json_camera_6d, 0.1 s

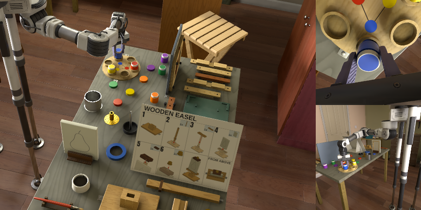R -220 -295 2244, -8 70 71, -80 38 -46, 41. Base. Camera 1452, 8 -70 -71
{"arm": {"position": [-0.220, -0.295, 2.244], "rotation": [0.592, 0.603, -0.535, -0.802, 0.378, -0.462], "gripper": 0.041}, "base": [0.000, 0.000, 0.000]}

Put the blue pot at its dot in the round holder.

{"arm": {"position": [-0.221, -0.288, 2.251], "rotation": [0.592, 0.602, -0.536, -0.802, 0.379, -0.462], "gripper": 0.037}, "base": [0.000, 0.000, 0.000]}
